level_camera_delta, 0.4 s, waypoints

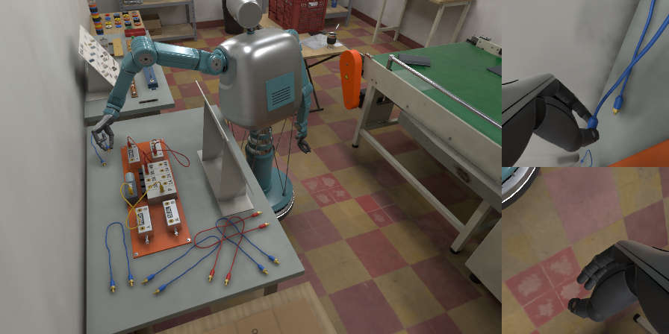R 408 1431 1772, 60 70 -39, -38 67 64, 25, tips 15 27 124, 21 67 125, 4 67 126. L -613 921 1148, 34 70 -62, 82 10 57, 3, tips 12 -33 124, 16 -57 125, 6 -45 64. Base. Camera 1795, 1 67 75, 100 -2 0

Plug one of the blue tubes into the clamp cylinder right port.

R500498500500500500501t500500500i500500500m500500499 L500498500500500500497t502493498i501506498m500500500
